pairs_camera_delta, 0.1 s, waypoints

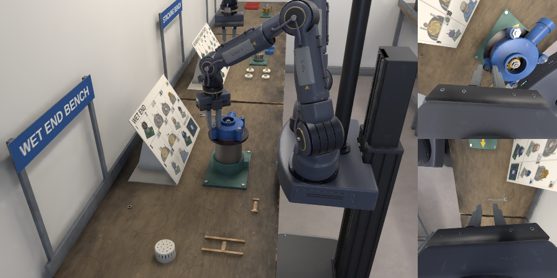R 83 -387 1567, 3 86 52, -100 1 5, 25. L 18 -52 1364, 3 85 52, 94 -21 28, 21. Base. Camera 888, -3 -85 -52

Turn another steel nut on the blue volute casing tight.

R: position x=+0 y=+0 z=+0 rotation rx=+0.3 ry=-0.3 rz=+0.4 | L: position x=+0 y=+0 z=+0 rotation rx=-0.2 ry=-5.4 rz=-3.4 grip=-12 | base forward=+0 left=+0 turn_left=+0.0
